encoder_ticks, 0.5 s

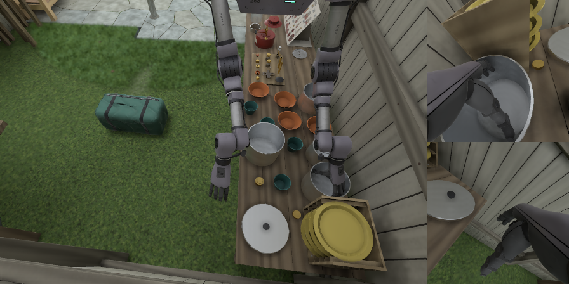R joints 25 -15 45 -27 -36 19, 606 -117 980, 1 -1 -100, 100 0 1, 96, tips 15 -12 123, 26 105 124, 5 106 125, -16 106 122, -40 102 103. L joints 14 7 51 0 -34 35, 517 344 905, 0 -24 -97, -86 -50 13, 96, tips 13 19 117, 28 -125 109, 5 -126 110, -19 -130 105, -43 -118 90. Torso joints 754. Base. Camera 907 -118 1867, -50 -7 -86, -11 99 -2
2332,1877,2564,1745,1644,2264,96,15,-12,123,26,105,124,5,106,125,-16,106,122,-40,102,103,2212,2124,2627,2052,1658,2445,96,13,19,117,28,-125,109,5,-126,110,-19,-130,105,-43,-118,90,754,0,0,2048

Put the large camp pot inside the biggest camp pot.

2331,1877,2565,1745,1644,2263,96,15,-12,123,26,105,124,5,106,125,-16,106,122,-40,102,103,2211,2124,2629,2051,1657,2446,96,20,56,85,30,-139,98,5,-145,95,-18,-132,103,-47,-131,70,754,0,0,2048
